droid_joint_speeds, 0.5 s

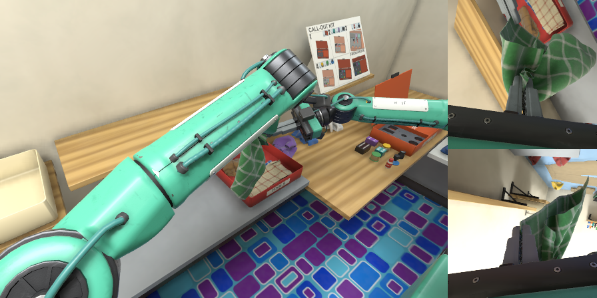R joints 147 59 -139 109 0 28 -92, 599 -203 1193, 43 86 -28, -87 32 -37, 2. L joints 133 17 -87 93 99 -75 -56, 549 -77 1300, 59 -32 -74, -45 63 -63, 3. Torso joints 542. Base. Camera 183 281 1605, 64 -46 -61, -58 -81 -1

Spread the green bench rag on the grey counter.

[0.40, -0.20, -0.20, -0.11, -0.61, 0.29, 0.61, 1.00, -0.10, 0.17, 0.01, 0.19, -0.01, 0.22, 0.07, 1.00, 0.000, 0.000, 0.000, 0.000]
